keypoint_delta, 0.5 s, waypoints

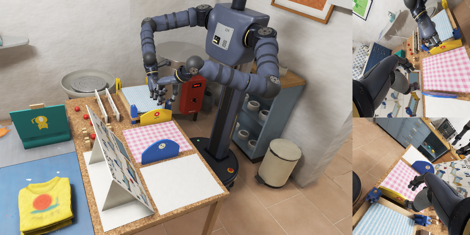R -22 709 1124, 0 100 1, 44 0 -90, 36, tips 15 22 124, 24 72 125, 6 72 125, -10 40 66, -21 39 60. L 15 567 911, -11 98 -14, 78 0 -63, 36, tips 15 -22 124, 24 -72 125, 6 -72 125, -10 -40 66, -21 -39 60. Base. Camera 859, 6 58 81, 99 -11 0

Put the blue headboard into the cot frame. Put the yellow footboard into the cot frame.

R500515500500500499499500499t500500500i500500500m500499500r500500499l500500499 L514597426456496493495497524t500500500i500500500m500501500r500500500l500500500 B500500500
